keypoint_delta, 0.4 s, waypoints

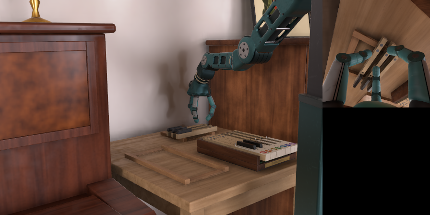R 151 307 1486, 0 100 0, 60 0 -80, 43, tips 0 -20 152, 30 17 153, -31 18 152. Base. Camera 371, 0 17 98, 100 2 0

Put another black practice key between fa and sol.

R497531504497499504501499496t500500500i500500500m500500500 B500500500
